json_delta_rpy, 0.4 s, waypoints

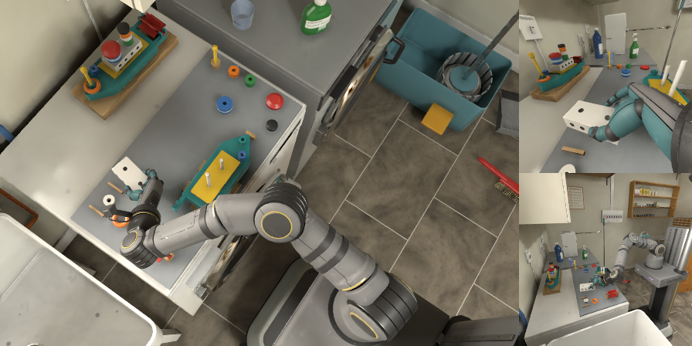R 642 46 74, 75 -11 -65, -15 -99 -1, 27, tips 13 12 105, 13 65 105, 5 37 53. Base. Camera 244 220 1264, 14 -28 -95, -82 -57 5

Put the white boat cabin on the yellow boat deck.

{"arm": {"position": {"x": -17.0, "y": -16.5, "z": 50.0}, "rotation": {"roll": -0.1, "pitch": -0.1, "yaw": 20.9}, "grip": 0.14, "thumb": {"thumb_x": 1.0, "thumb_y": 17.4, "thumb_z": -3.0}, "index": {"index_x": 2.1, "index_y": -16.6, "index_z": -3.0}, "middle": {"middle_x": 0.0, "middle_y": -0.1, "middle_z": -0.1}}}
